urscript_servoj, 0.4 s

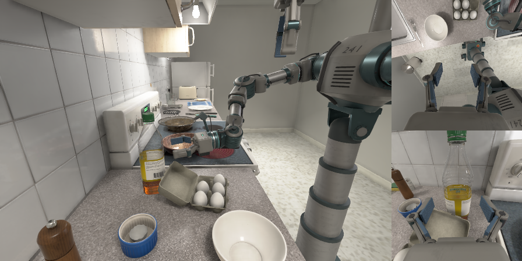R joints 78 -1 -115 75 -13 -64 -63, 641 139 149, 95 28 -11, 29 -96 1, 96. L joints -19 131 46 113 -47 91 -142, 359 264 434, 0 0 -100, -15 -99 0, 62. Torso joints 494. Base. Camera 508 686 394, 9 -95 -31, -100 -9 -1
servoj([1.3591, -0.0240, -2.0121, 1.3022, -0.2307, -1.1157, -1.1058]) # right
rq_move(0) # right
servoj([-0.3340, 2.2948, 0.7952, 1.9650, -0.8198, 1.5853, -2.4831]) # left
rq_move(90) # left
set_torso([0.494])
set_base([0.000, 0.000, 0.0000])

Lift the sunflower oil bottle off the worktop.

servoj([1.2811, -0.2009, -2.0013, 0.8258, -0.2603, -0.8508, -1.0501]) # right
servoj([-0.4489, 2.3612, 0.9106, 1.9584, -0.8213, 1.5444, -2.6512]) # left
